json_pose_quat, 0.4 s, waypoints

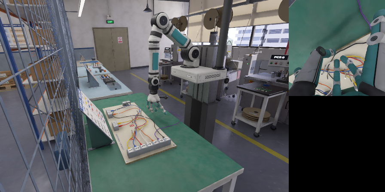R 390 1 894, 1 0 -100, 100 7 1, 20, tips 0 -18 147, 113 -36 129, 11 15 147, -11 15 147, -112 -36 130. Base. Camera 883 987 1443, -36 -86 -36, -92 40 -4
{"arm": {"position": [0.390, 0.001, 0.894], "rotation": [0.002, 0.680, 0.733, 0.002], "gripper": 0.020, "thumb": [0.000, -0.018, 0.147], "index": [0.113, -0.036, 0.129], "middle": [0.011, 0.015, 0.147], "ring": [-0.011, 0.015, 0.147], "little": [-0.112, -0.036, 0.130]}, "base": [0.000, 0.000, 0.000]}

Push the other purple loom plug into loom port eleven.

{"arm": {"position": [0.336, -0.133, 0.891], "rotation": [-0.001, 0.644, 0.765, 0.000], "thumb": [0.000, -0.018, 0.146], "little": [-0.113, -0.036, 0.129]}}
